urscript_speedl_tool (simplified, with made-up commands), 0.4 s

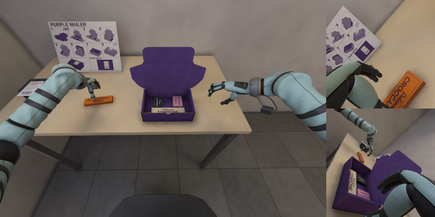R 216 364 344, -33 93 19, -81 -38 46, 48, tips 13 9 104, 18 70 105, 4 70 105. L -347 454 468, -3 100 1, 9 1 -100, 71, tips 12 3 104, 18 -82 105, 4 -81 105. Base. Head 0 42. Camera 1331, 0 78 62, 100 0 0

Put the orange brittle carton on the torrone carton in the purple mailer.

right: speedl(in_tool([0.000, 0.000, 0.000, 0.00, 0.00, 0.00]), a=5)
right: rq_move(103)
right: set_thumb([0.000, 0.000, 0.000])
right: set_index([0.000, 0.000, 0.000])
right: set_middle([0.000, 0.000, 0.000])
left: speedl(in_tool([-0.018, -0.012, 0.018, -0.03, 0.01, -0.17]), a=5)
left: rq_move(29)
left: set_thumb([0.000, 0.000, 0.000])
left: set_index([0.000, 0.000, 0.000])
left: set_middle([0.000, 0.000, 0.000])
set_base([0.000, 0.000, 0.000])
set_head([0.00, 0.00])
